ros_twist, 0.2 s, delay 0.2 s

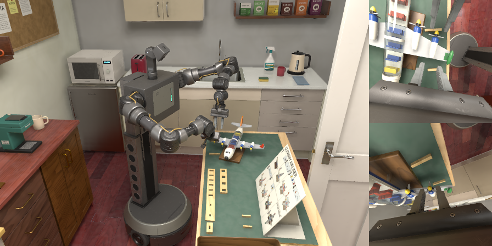R 466 63 116, -14 66 -74, -98 -22 0, 27. L 445 172 162, 4 -16 -99, -98 -20 0, 30. Base. Camera 1217 -1359 1080, -50 73 -46, 83 55 -2

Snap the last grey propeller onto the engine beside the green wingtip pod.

right_twist: {linear: {x: 0.004, y: -0.025, z: 0.179}, angular: {x: 0.01, y: -0.01, z: -0.01}}
right_gripper: {position: 0.070}
left_twist: {linear: {x: 0.001, y: 0.002, z: 0.075}, angular: {x: 0.00, y: 0.00, z: 0.00}}
left_gripper: {position: 0.070}
cmd_vel: {linear: {x: 0.000, y: 0.000}, angular: {z: 0.00}}
